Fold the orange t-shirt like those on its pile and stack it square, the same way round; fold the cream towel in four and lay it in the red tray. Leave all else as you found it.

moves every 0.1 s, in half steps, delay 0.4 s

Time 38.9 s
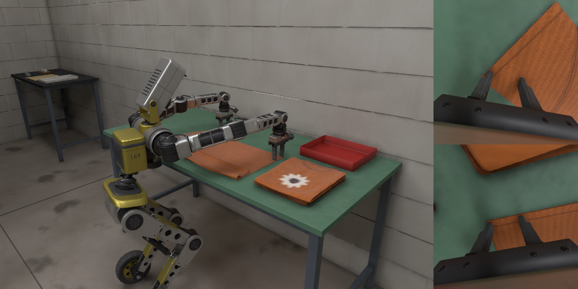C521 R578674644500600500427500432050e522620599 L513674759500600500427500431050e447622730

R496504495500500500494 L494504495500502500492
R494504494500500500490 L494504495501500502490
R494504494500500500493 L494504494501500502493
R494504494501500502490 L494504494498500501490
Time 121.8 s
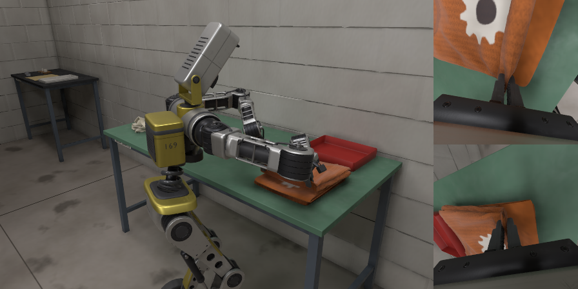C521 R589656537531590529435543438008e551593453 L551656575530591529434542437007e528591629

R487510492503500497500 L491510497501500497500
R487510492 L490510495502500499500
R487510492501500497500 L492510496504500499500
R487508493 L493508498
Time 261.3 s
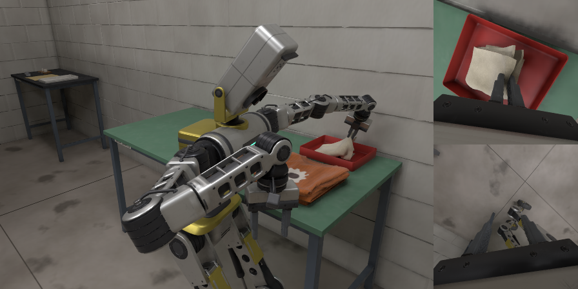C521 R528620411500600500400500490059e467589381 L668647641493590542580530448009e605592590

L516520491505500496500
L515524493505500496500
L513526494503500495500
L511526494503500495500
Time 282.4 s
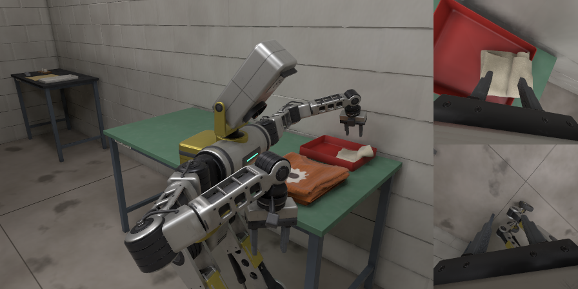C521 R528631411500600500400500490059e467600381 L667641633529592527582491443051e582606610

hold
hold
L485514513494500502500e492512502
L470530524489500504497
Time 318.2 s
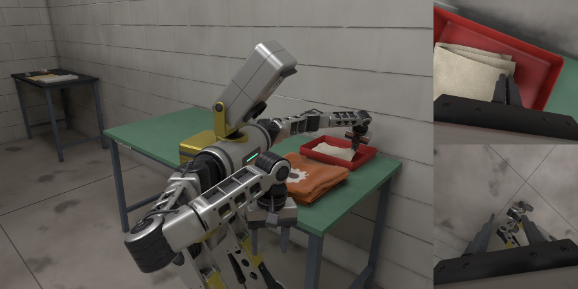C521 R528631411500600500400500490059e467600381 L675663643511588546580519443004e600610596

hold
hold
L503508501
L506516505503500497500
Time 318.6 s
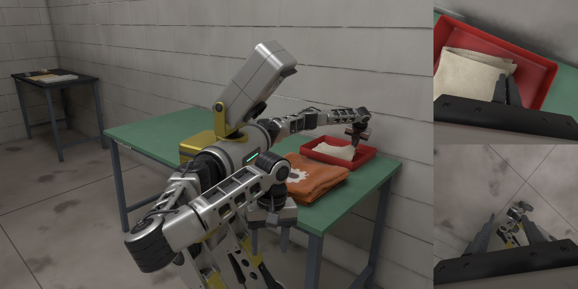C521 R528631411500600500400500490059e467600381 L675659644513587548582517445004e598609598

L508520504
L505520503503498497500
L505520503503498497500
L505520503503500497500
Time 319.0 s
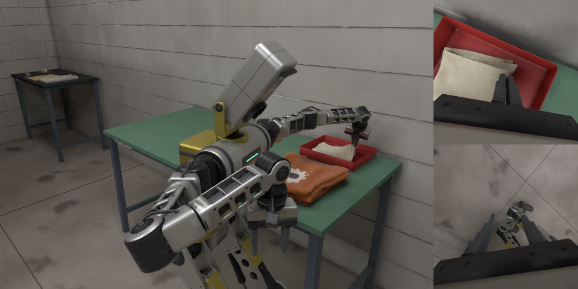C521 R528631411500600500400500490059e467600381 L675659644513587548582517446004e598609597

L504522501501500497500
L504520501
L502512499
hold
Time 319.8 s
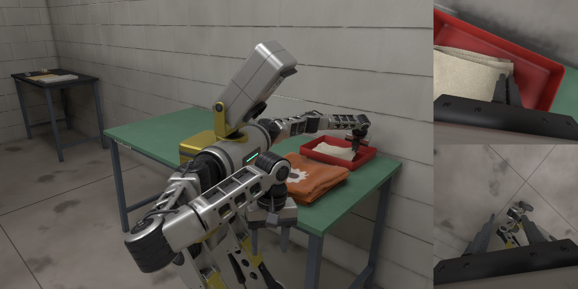C521 R528631411500600500400500490059e467600381 L677667645516585551583516446004e600612596

L505500494
L506496494502500499506
L506488494
L504480492500500500504
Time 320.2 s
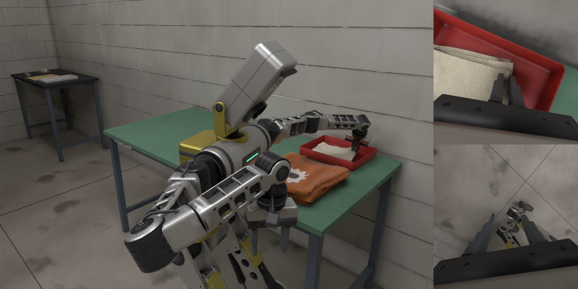C521 R528631411500600500400500490059e467600381 L677667645516585551583516446026e600612596

L502468493
L498460492499500498505
L491450486497504499500
L482440483494508500505
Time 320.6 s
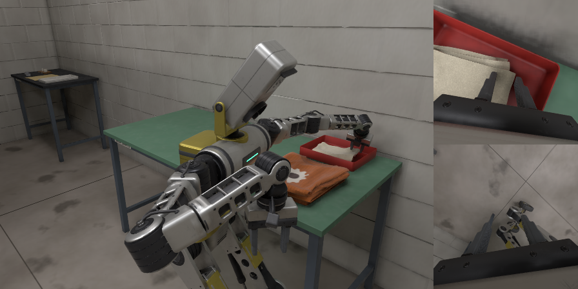C521 R528631411500600500400500490059e467600381 L678665644516584551583517446040e601612595

L472432477490512501500
L457428472487516504505
L442428464486520509500
L432430457484522509505e438478543
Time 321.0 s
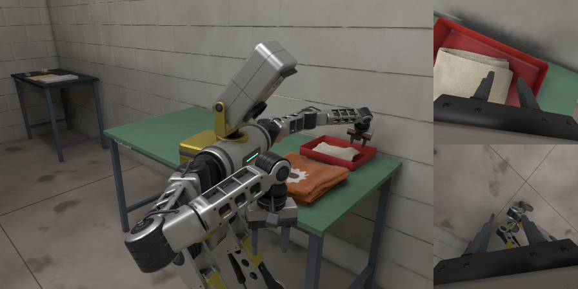C521 R528631411500600500400500490059e467600381 L677656641518585550582515445050e598609598

L424438453483526512500
L419450450481526512500
L414460448483526514500
L417468449485524513500
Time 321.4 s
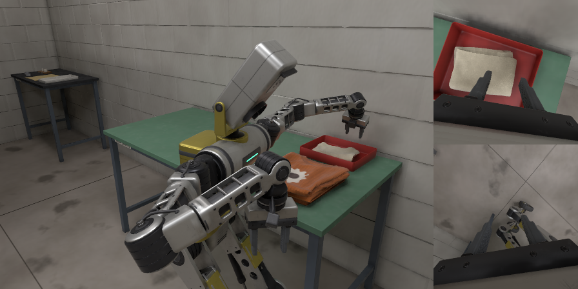C521 R528631411500600500400500490059e467600381 L667640635520590539574513433060e586602608

L445482467488516510500
hold
hold
hold
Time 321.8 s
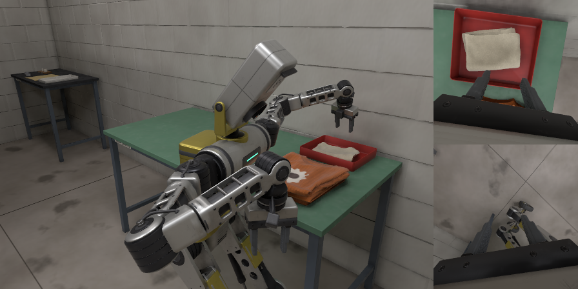C521 R528631411500600500400500490059e467600381 L649630624519595525559510420060e572599615

L491484465496508501500
L482468430495516504500
L479462414495518504500e499482498
L479468414493518504500e499466496
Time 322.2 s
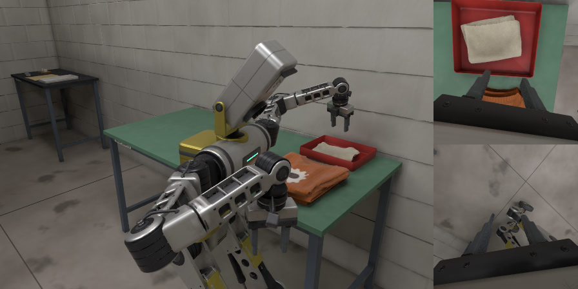C521 R528631411500600500400500490059e467600381 L645628621517596520554508417060e567598616

L480472416493518504500e498460494
L481476414493520504500e499458492
L482482411494522506500e503458491
L483488413494522506500e507458487
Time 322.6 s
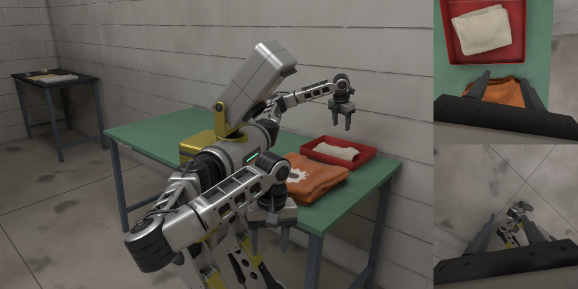C521 R528631411500600500400500490059e467600381 L641622607517597516545506411060e568597616

L483492413495522506500e508456485
L484494411495522506500e517464482
L486494410497522505500e525468479
L486496410498522507500e533478479
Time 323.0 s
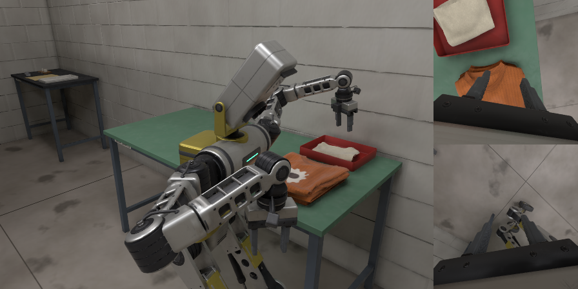C521 R528631411500600500400500490059e467600381 L637617589515598509531504405060e568588615

L486496408496522508500e533470473
L486496408495522506500e535470470
L486496408497522505500e536470468
L484498409497522505500e534466462
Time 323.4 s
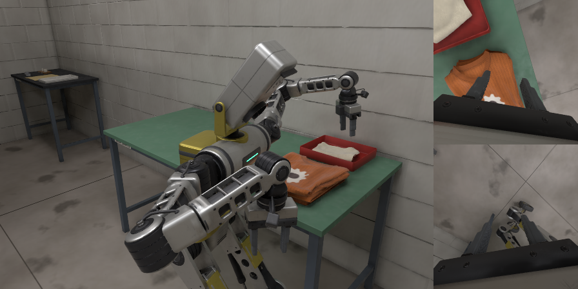C521 R528631411500600500400500490059e467600381 L634616570512599505515504401060e571580611

L484500411495522506500e530458455
L484498411495524506500e527456452
L482500411497522505500e530462449
L482502411499522504500e531466444
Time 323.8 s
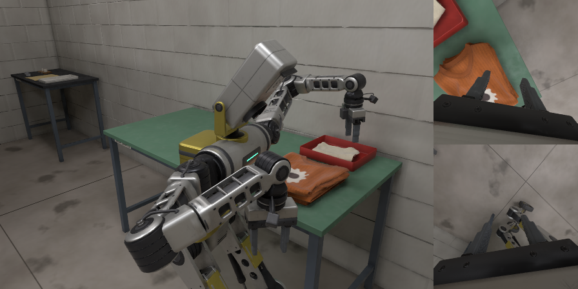C521 R528631411500600500400500490059e467600381 L630615550508600503498503400060e579573604

L480502412499522503500
L480502412499522503500
L479504412499522503500
L480506412499522503500e529480434
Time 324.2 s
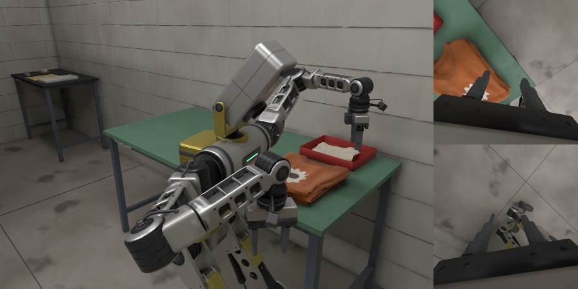C521 R528631411500600500400500490059e467600381 L626615531504600501482501402060e585564594

L479508412499522503500e541502439
L480508418499520503500e546516446
L488506449499512503500e530514468
L496502482498504501500
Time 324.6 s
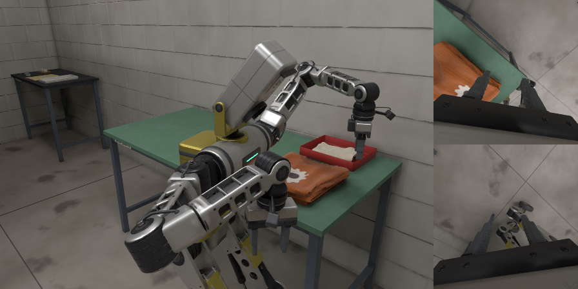C521 R528631411500600500400500490059e467600381 L621616513502600501466501406060e590556580

hold
L502498499
hold
hold
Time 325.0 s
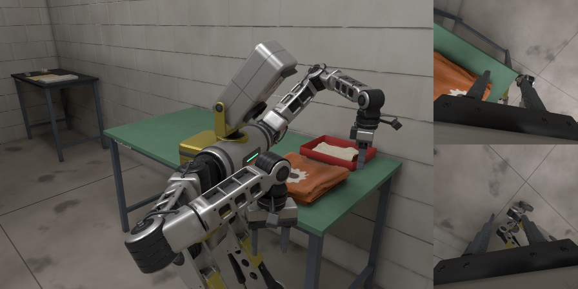C521 R528631411500600500400500490059e467600381 L617618499499600501455501411060e598557568

hold
hold
hold
hold
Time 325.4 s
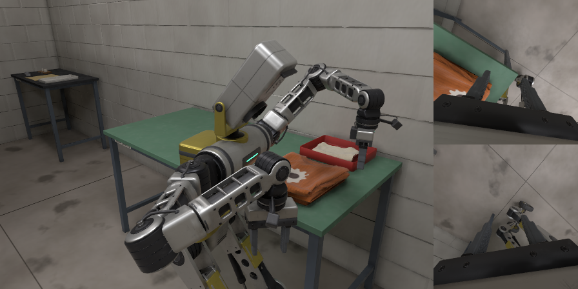C521 R528631411500600500400500490059e467600381 L618617499500600500455500411060e598557568

hold
hold
hold
hold
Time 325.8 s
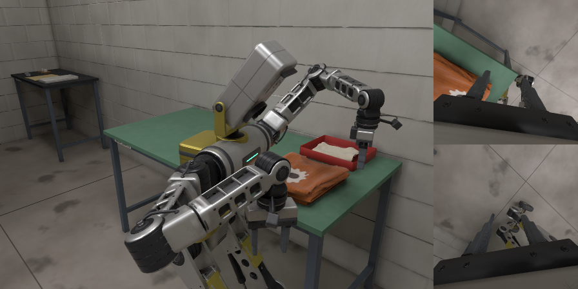C521 R528631411500600500400500490059e467600381 L618617499500600500455500411060e598557568

hold
hold
hold
hold
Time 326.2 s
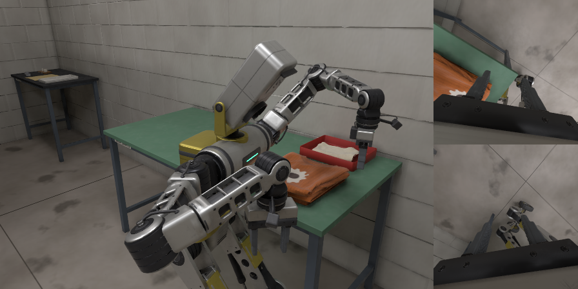C521 R528631411500600500400500490059e467600381 L618617499500600500455500411060e598557568

done
